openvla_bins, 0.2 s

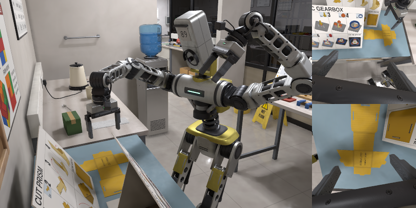R -206 107 990, 2 94 34, -78 23 -59, 110. L 175 -99 817, -61 78 17, -16 -33 93, 110. Base. Camera 615, -2 -94 -33

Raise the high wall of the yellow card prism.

129 157 138 129 165 142 255 133 130 115 126 138 151 255 128 128 128
